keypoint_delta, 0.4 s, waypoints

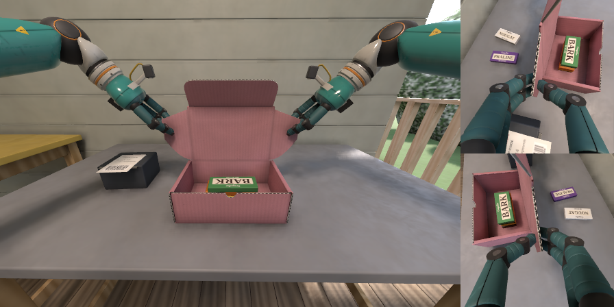R 162 94 400, -62 75 22, 20 -12 97, 0, tips 0 -9 144, 12 5 146, -12 6 146. L -161 93 398, 61 76 23, 21 12 -97, 0, tips 0 7 144, 12 -7 146, -12 -7 146. Base. Head 0 22. Camera 266, 0 38 93, 100 0 0

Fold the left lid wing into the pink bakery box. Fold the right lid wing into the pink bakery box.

R492498478505502514514505512t500523486i500482491m500481490 L508498478496501515488505512t500476485i500520490m500520490 B500500500
